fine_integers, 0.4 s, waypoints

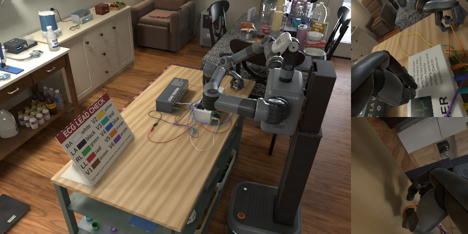R 320 -488 16, 1 48 -88, -94 31 15, 2, tips 16 34 108, 25 60 109, 6 44 69, -13 41 61. L 472 -264 126, -1 0 -100, -28 96 1, 0, tips 16 -41 122, 24 -52 125, 6 -51 125, -13 -51 121. Base. Camera 177 1485 1129, 24 -79 -57, -96 -28 0
31964,-48750,1648,-15946,22874,5714,166,1648,3374,10814,2511,5969,10859,560,4411,6910,-1330,4111,6104,47204,-26422,12587,4368,-31034,-72,0,1557,-4143,12211,2388,-5168,12499,560,-5127,12457,-1293,-5116,12115,0,0,0

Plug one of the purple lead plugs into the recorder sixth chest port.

32384,-48890,1550,-15946,22880,5684,3207,1789,888,10639,2611,7569,10859,560,4411,7510,-1330,4011,6604,47191,-26411,12579,4367,-31034,-71,0,1574,-4262,12123,2385,-5030,12457,560,-4974,12377,-1264,-5098,12123,0,0,4
